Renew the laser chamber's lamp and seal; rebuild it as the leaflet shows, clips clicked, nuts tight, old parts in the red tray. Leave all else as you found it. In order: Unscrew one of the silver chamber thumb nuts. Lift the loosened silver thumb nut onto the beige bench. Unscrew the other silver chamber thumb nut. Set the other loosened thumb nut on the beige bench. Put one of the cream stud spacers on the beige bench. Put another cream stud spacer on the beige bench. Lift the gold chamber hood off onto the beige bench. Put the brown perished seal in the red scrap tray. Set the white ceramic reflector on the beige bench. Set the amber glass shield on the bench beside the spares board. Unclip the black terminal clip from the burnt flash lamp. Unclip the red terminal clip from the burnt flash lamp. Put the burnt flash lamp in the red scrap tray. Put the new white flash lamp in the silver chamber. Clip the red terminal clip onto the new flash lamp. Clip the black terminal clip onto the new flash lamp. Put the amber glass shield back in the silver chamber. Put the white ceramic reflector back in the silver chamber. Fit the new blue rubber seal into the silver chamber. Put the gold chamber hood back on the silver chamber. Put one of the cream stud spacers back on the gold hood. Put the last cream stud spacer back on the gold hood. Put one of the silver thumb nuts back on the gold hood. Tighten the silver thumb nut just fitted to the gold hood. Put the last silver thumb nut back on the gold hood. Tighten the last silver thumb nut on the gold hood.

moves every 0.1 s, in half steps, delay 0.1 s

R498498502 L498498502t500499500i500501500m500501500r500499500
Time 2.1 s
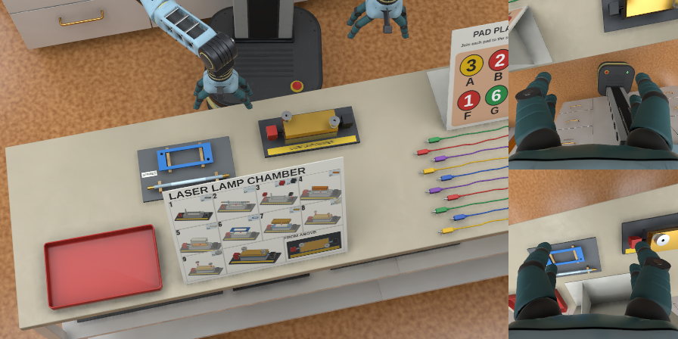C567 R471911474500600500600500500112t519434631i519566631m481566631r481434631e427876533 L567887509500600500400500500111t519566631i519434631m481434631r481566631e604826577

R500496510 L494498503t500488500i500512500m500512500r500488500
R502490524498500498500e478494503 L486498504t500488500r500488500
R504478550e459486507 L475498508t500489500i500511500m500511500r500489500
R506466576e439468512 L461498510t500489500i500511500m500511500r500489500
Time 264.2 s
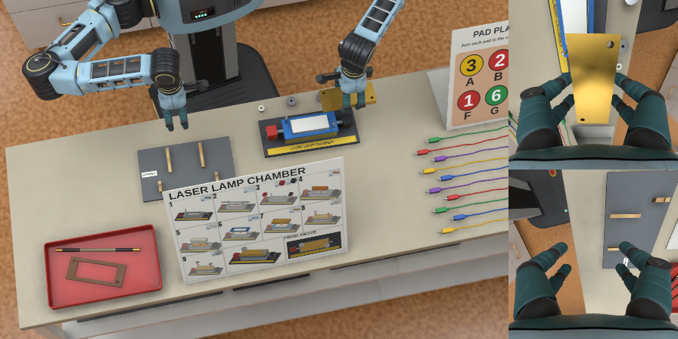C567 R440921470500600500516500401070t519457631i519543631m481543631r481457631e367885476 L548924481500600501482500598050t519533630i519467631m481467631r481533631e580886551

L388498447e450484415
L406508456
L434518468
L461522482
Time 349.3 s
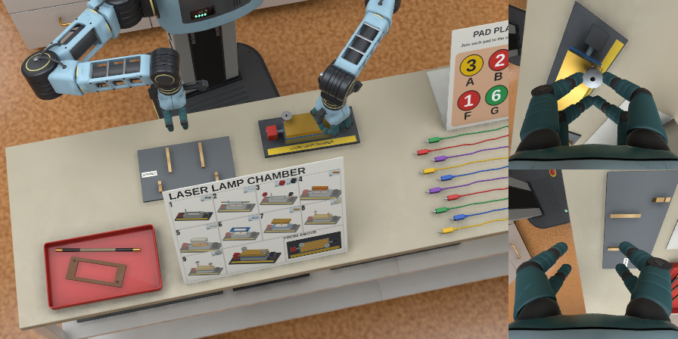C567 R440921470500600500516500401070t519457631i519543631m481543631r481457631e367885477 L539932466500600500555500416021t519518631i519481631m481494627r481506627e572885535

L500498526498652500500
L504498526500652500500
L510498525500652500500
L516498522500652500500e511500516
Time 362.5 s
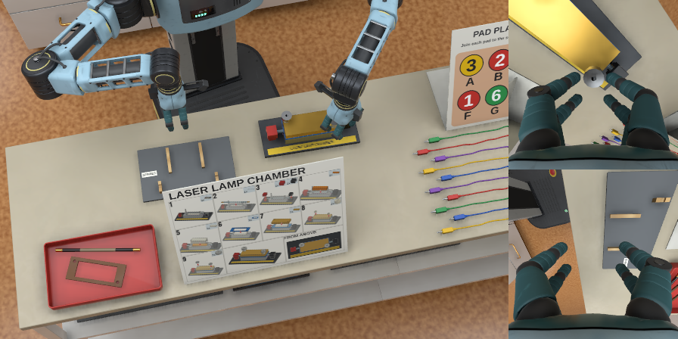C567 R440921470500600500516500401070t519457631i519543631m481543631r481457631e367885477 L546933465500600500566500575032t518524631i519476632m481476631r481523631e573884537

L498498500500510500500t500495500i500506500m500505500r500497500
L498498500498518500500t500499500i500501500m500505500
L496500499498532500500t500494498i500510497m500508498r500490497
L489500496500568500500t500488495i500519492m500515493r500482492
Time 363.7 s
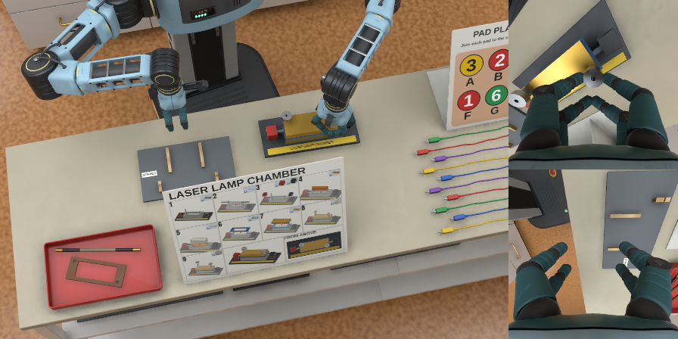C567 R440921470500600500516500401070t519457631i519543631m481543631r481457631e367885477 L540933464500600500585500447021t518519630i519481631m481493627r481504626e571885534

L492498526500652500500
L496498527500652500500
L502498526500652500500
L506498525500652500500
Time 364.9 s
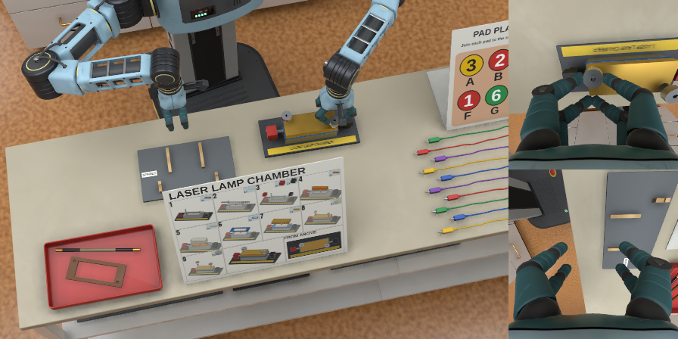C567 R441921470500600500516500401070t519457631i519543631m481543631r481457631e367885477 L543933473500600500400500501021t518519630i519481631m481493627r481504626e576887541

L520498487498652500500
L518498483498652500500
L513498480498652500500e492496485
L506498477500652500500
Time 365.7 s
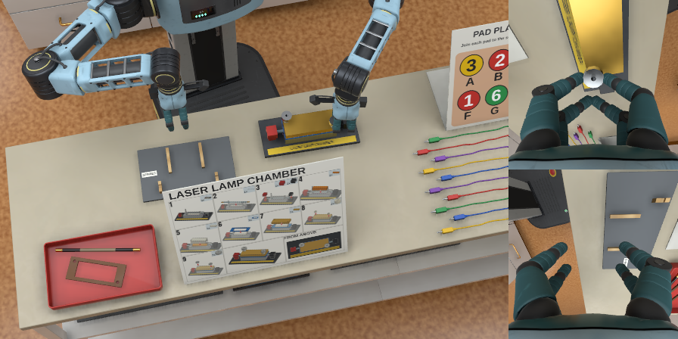C567 R441921470500600500516500401070t519457631i519543631m481543631r481457631e367885477 L547933468500600501511499599021t518519630i519481631m481493627r481504626e575888539

L498498500
hold
L498498502500500500500
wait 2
L498498502500492500500t500493498i500513496m500505498r500495498
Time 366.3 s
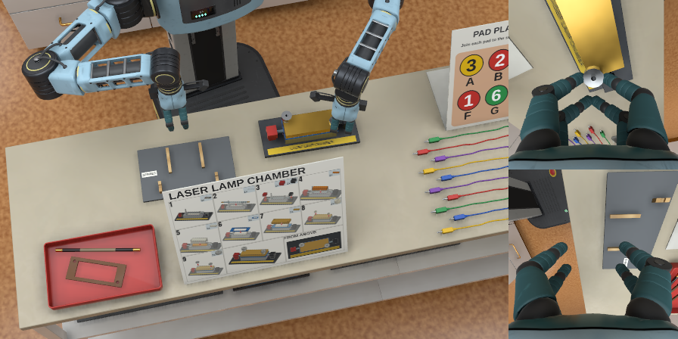C567 R441921470500600500516500401070t519457631i519543631m481543631r481457631e367885477 L547933468500600500520500598021t518519630i519481631m481493627r481504626e575888539

L497498505500480500500t500501500i500501500m500501500r500501500
L498498511500438500500t500502500i500498500m500498500r500502500
L497498519500396500500t500503500i500496500m500496500r500504500
L494498523500364500500t500505500i500494500m500490501r500512502
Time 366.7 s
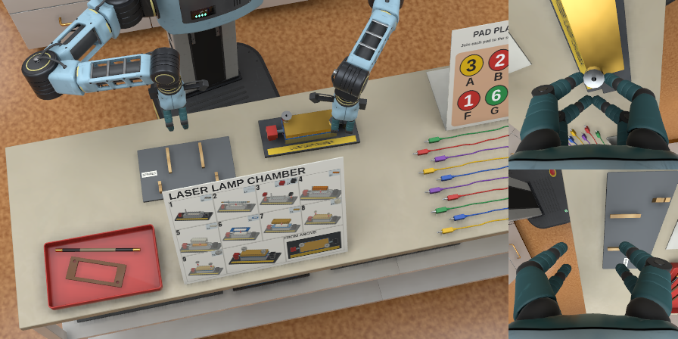C567 R440921470500600500516500401070t519457631i519543631m481543631r481457631e367885477 L547933468500600500509500600025t518521631i519480631m481492628r481506627e575888539

L492498524500352500500t500506500i500496500m500488502r500514503
L487500522500348500500t500502500m500489503r500513503e506492511
L483500519500346500500t500499500m500492502r500509502e503492506
L478500514500344500500r500506502
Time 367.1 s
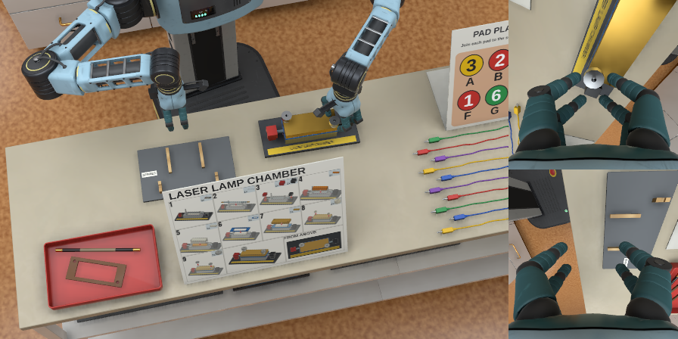C567 R440921470500600500516500401070t519457631i519543631m481543631r481457631e367885477 L546933471500600500435500576035t518527631i519475631m481481629r481518629e576888541

L475498510500346500500m500497501r500504501
L474498504500346500500
L476498500500346500500
L477498494500346500500
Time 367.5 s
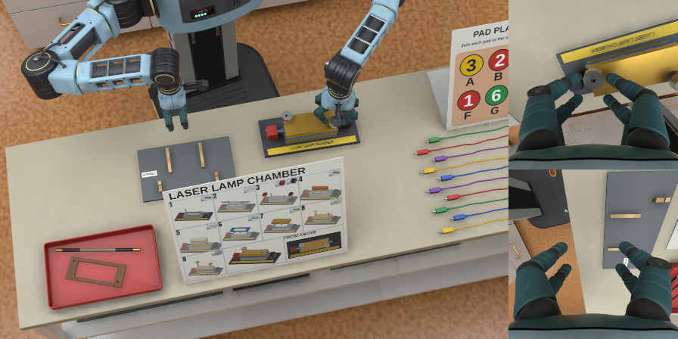C567 R440921470500600500516500401070t519457631i519543631m481543631r481457631e367885477 L542933473500600500400500499033t518525631i519475631m481476631r481524631e576888541

L480498489500344500500e489494484
L483498484500346500500e487488482
L487498482498346500500
L491500479500346500500
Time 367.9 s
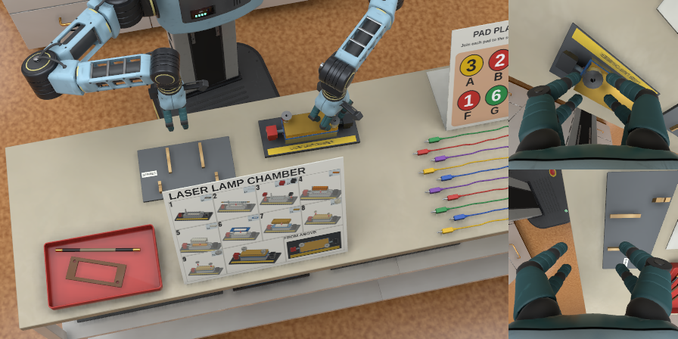C567 R440921470500600500516500401070t519457631i519543631m481543631r481457631e367885477 L539933471500600501437500422033t518525631i519475631m481475631r481525631e574887538

L495498479498346500500
L502500477500346500500
L507500479500346500500
L511500482500346500500
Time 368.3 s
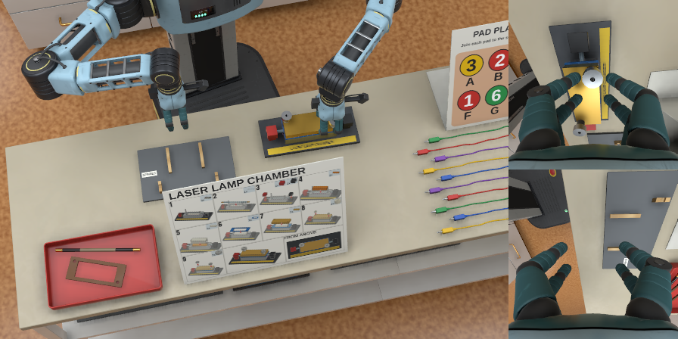C567 R440921470500600500516500401070t519457631i519543631m481543631r481457631e367885477 L538933467500600500520500402033t518525631i519475631m481475631r481525631e572886536

L516498485500346500500
L520498489500346500500
L523498492500346500500
L524500498500346500500e503492506
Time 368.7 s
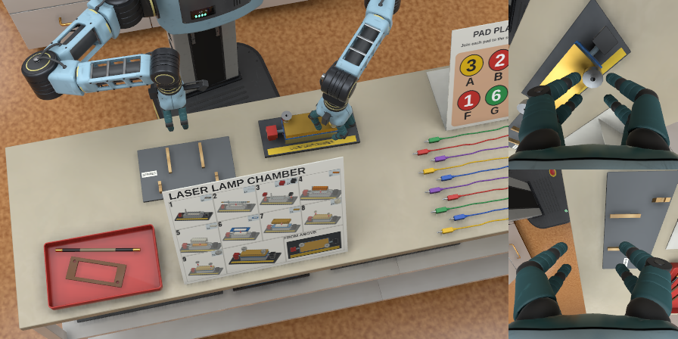C567 R440921470500600500516500401070t519457631i519543631m481543631r481457631e367885477 L540933464500600500588500452033t518525631i519475631m481475631r481525631e571885534

L523500504500346498500
L522498509500346500500
L520498513500354500500
L516498510500394500500
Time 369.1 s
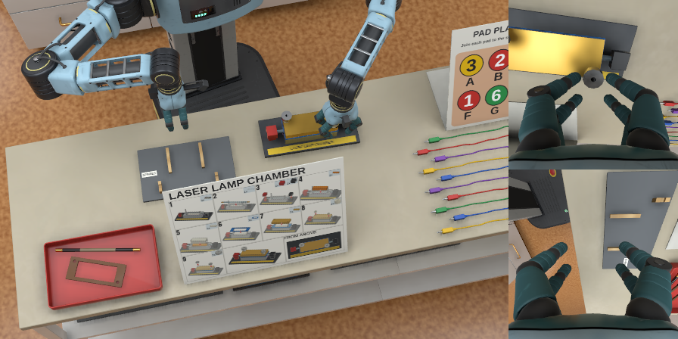C567 R440921470500600500516500401070t519457631i519543631m481543631r481457631e367885477 L544933464500600500593500537033t518525631i519475631m481475631r481525631e572884535

L509500507500440500500
L503500504
hold
hold
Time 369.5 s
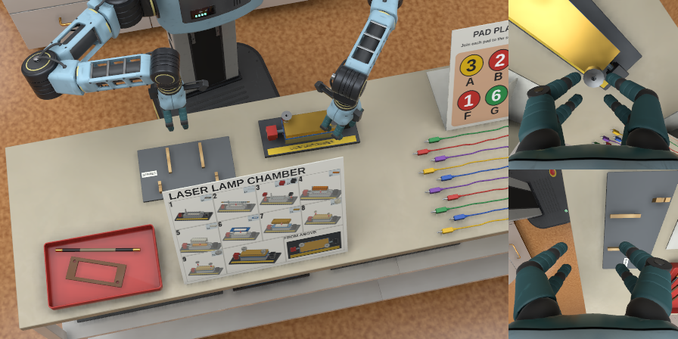C567 R440921470500600500516500401070t519457631i519543631m481543631r481457631e367885477 L546933465500600500566500575033t518525631i519475631m481475631r481525631e573884537

hold
L500498502500502500500t500489500i500512500m500512500r500488500
L500498502500504500500
L498498502500506500500t500497500i500502499m500502499r500498499
L498498500500508500500t500487494i500522489m500519490r500481490
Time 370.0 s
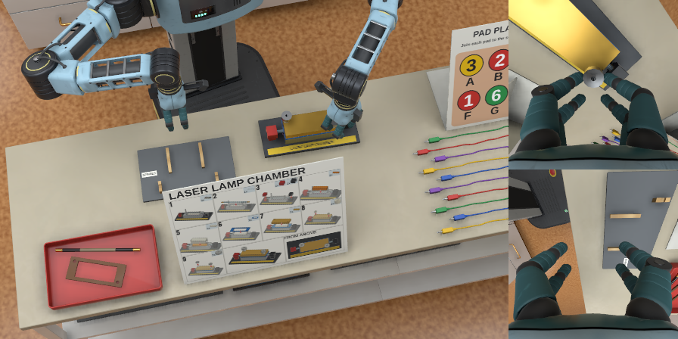C567 R440921470500600500516500401070t519457631i519543631m481543631r481457631e367885477 L546933465500600500566500575023t518520631i519480632m481483631r481517631e573884537

L496500501500516500500t501473485i500542472m500536475r500464475
L494498499500532500500t501465477i500550458m500543462r500457462
L488498498500572500500m500534470r500467470
L481496495500612500500t500465478i500551457m500535469r500465469
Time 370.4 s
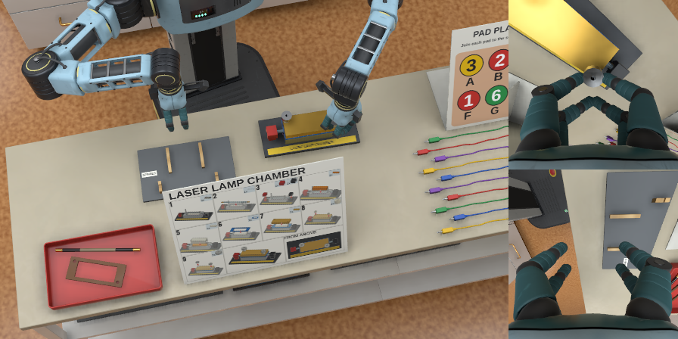C567 R441921470500600500516500401070t519457631i519543631m481543631r481457631e367885477 L546933465500600500572500569019t519518630i519482630m481495625r481505625e573884537

L473496496500640500500i500551456
L472496501500652500500
L471496507500656500500e492498491
L474496512500658500500
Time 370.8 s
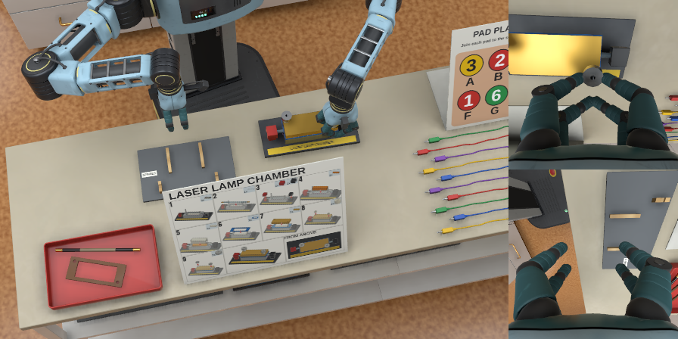C567 R440921470500600500516500401070t519457631i519543631m481543631r481457631e366885477 L543933463500600500600500497019t519517629i519482630m481495625r481504625e571885534

L477496518500658500500
L481496523500658500500
L486496527500658500500
L493496530500658498500
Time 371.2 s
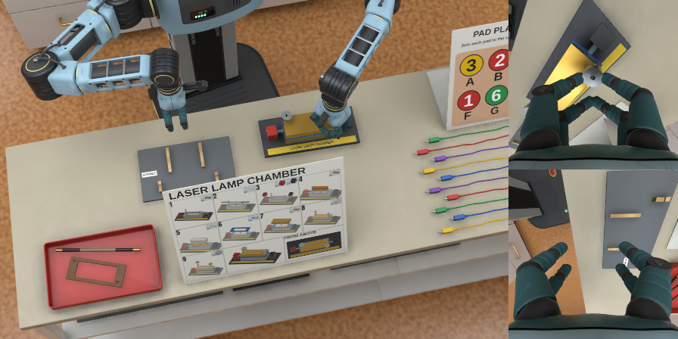C567 R440921470500600500516500401070t519457631i519543631m481543631r481457631e366885477 L539933465499600500569500428019t519517629i519482630m481495625r481504625e572885534

L499496531500658498500
L505496530500654498500
L510496525500634500500
L511496518500610500500e508496513
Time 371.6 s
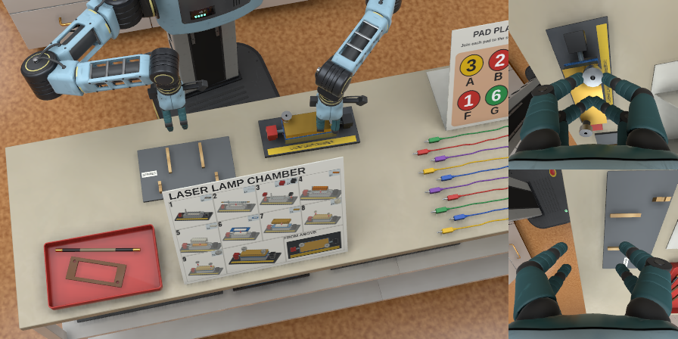C567 R440921470500600500516500401070t519457631i519543631m481543631r481457631e367885477 L537933469500600500487500401019t519517629i519482630m481495625r481504625e573887537

L512496514500592500500
L514496512500584500500
L514496510498582500500
L515496508498580500500
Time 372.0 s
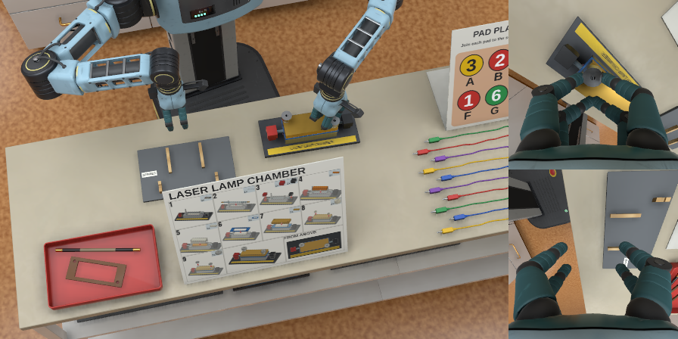C567 R440921470500600500516500401070t519457631i519543631m481543631r481457631e367885477 L538933472500600501435501424019t519517629i519482630m481495625r481504625e574887539

L515496506498580500500
L517496503498580500500
L516496501498582500500
L516496501498582500500
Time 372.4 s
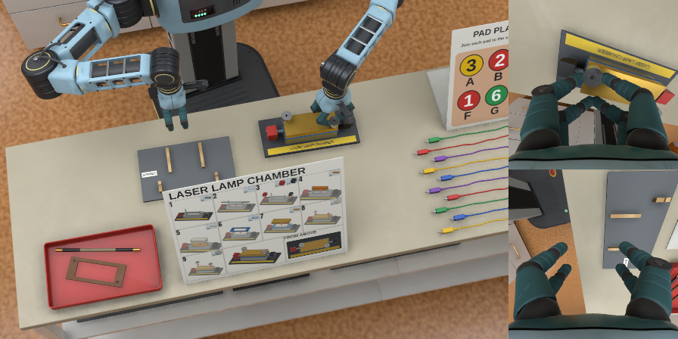C567 R440921470500600500516500401070t519457631i519543631m481543631r481457631e367885477 L540933473500600501408500460019t519517629i519482630m481495625r481504625e576887540

L516496499498582500500
L516496497498582500500
L515496494498582500500
L513496494498578500500
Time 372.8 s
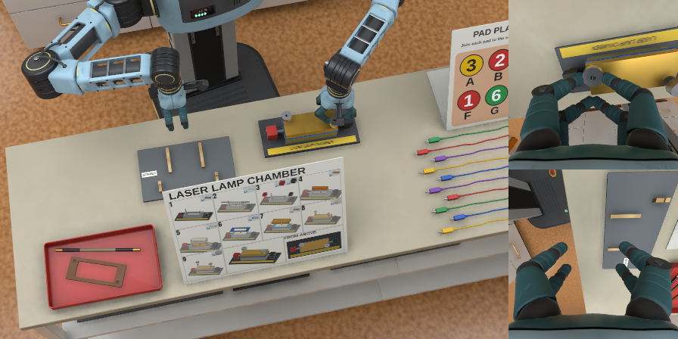C567 R441921470500600500516500401070t519457631i519543631m481543631r481457631e367885477 L543933474500600501400500505019t519517629i519482630m481495625r481504625e576888541

L511496492498564500500
L507496493498548500500
L503496493498536500500t498465478i501550456m500535468r500465468
L504496497498530500500i501550456
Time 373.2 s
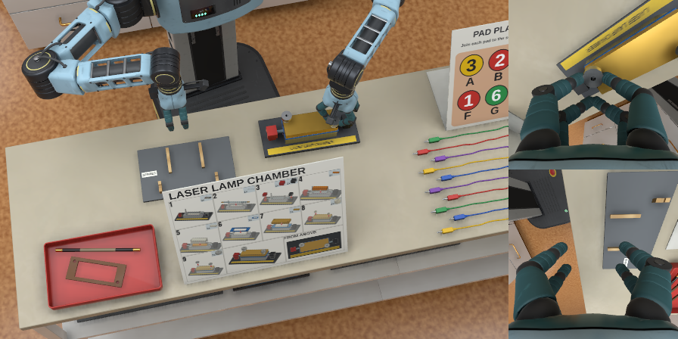C567 R441921470500600500516500401070t519457631i519543631m481543631r481457631e367885477 L544933473500600501409500541019t520518629i519482630m481495625r481504625e576889541

L504498497498530500500i501550456
L498498502500496500500i502550455
Li502550455
Li502550455
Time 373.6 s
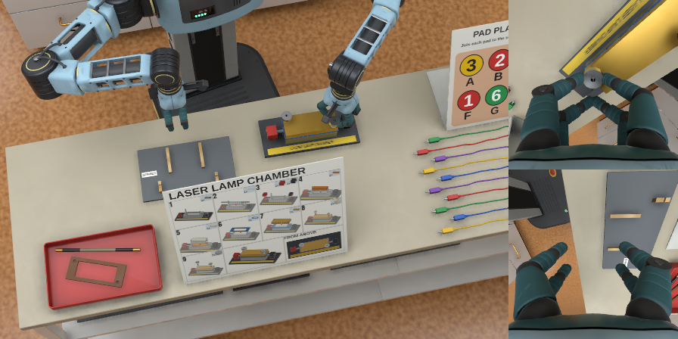C567 R440921470500600500516500401070t519457631i519543631m481543631r481457631e367885477 L545933473500600500415500553019t519517629i519482630m481495625r481504625e576889541

Li502550456
Li502550455
Lt500474487i502541473m500528480r500473480
Lt500492497i501514495m500509495r500491495
L500496502t500501500i500499500m500499500r500501500
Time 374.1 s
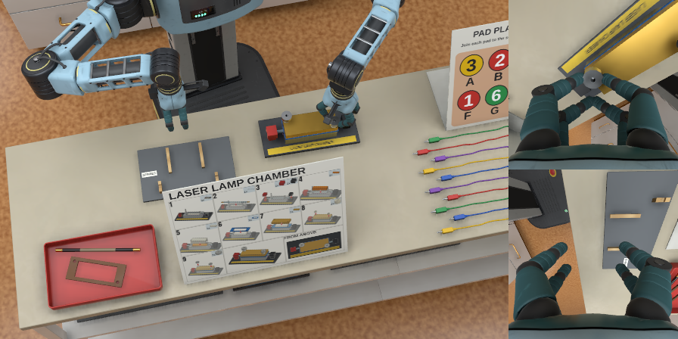C567 R440921470500600500516500401070t519457631i519543631m481543631r481457631e367885477 L545933473500600501412500547020t518518630i519481631m481495626r481505626e576889541

L500492502t500503500i500497500m500497500r500503500
L500486502498500500500t500505500i500495500m500494501r500506501
L500470502t500519501i500482500m500476504r500524504
L503454506498502500500t500519501m500474504r500526504
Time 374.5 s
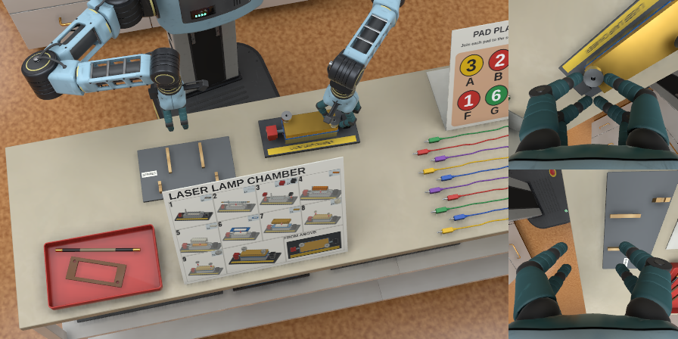C567 R440921470500600500516500401070t519457631i519543631m481543631r481457631e367885477 L545931473500600500412500547036t518527630i519474631m481486628r481514628e576888542

L514438510500512500500t500511501i500488500m500478503r500523503
L531434519500524500500m500487501
L563448537500538500500r500507501
L594470554500548500500m500496500
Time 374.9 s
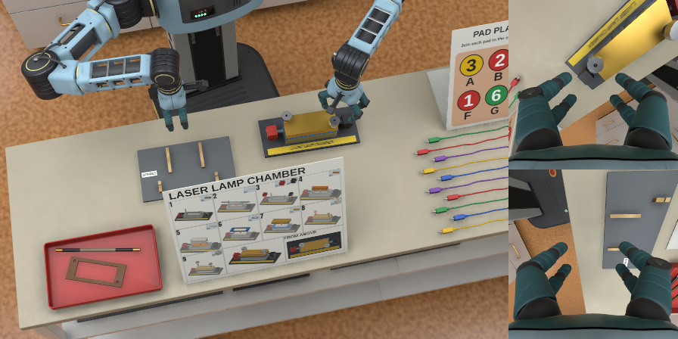C567 R440921470500600500516500401070t519457631i519543631m481543631r481457631e367885477 L548923474500600500416500554059t518538631i519463631m481465631r481535631e577886543

L616490564500554500500
L625500569502556500500
L627504571502556500500r500501500
L620504568502554498500
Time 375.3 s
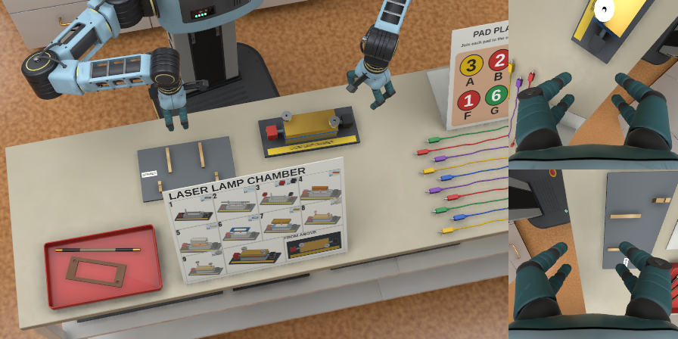C567 R441921470500600500516500401070t519457631i519543631m481543631r481457631e367885477 L566920484499600499436500576059t518538631i519462631m481463631r481537631e582886555

L603504558502546498500
L578504546502536498500
L547502527
L520500513500510500500
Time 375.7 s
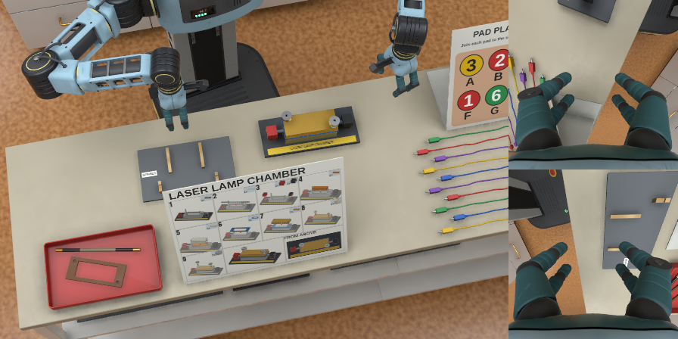C567 R441921470500600500516500401070t519457631i519543631m481543631r481457631e367885477 L582921493500600500457500590059t518538631i519462631m481462631r481538631e584888566

hold
hold
L498500502
hold
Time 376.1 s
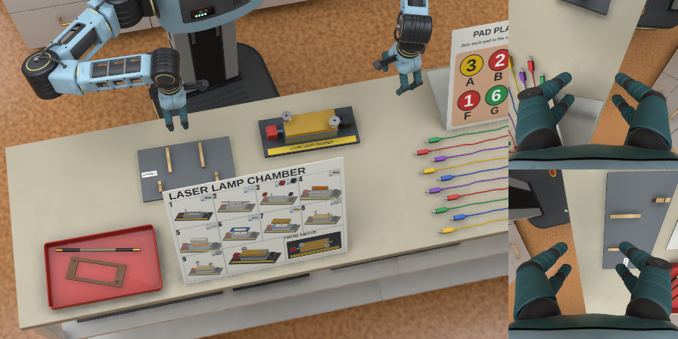C567 R441921470500600500516500401070t519457631i519543631m481543631r481457631e367885477 L584921494499600500459500591059t518538631i519462631m481462631r481538631e585888568

hold
hold
hold
hold
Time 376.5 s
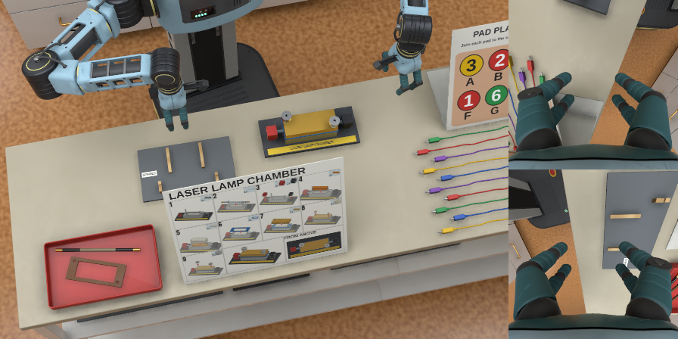C567 R441921470500600500516500401070t519457631i519543631m481543631r481457631e367885477 L584921494499600500459500591059t518538631i519462631m481462631r481538631e585888568

hold
hold
hold
hold
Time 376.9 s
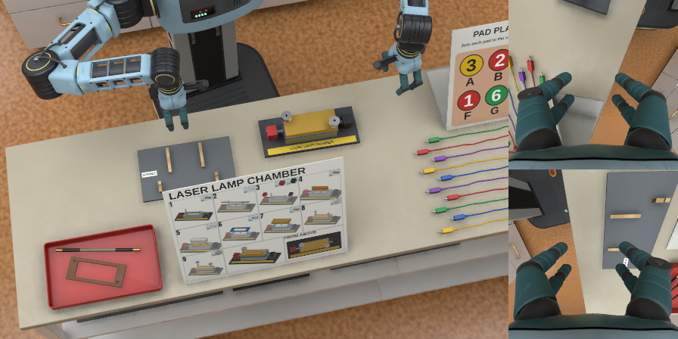C567 R441921470500600500516500401070t519457631i519543631m481543631r481457631e367885477 L584921494499600500459500591059t518538631i519462631m481462631r481538631e585888568

done
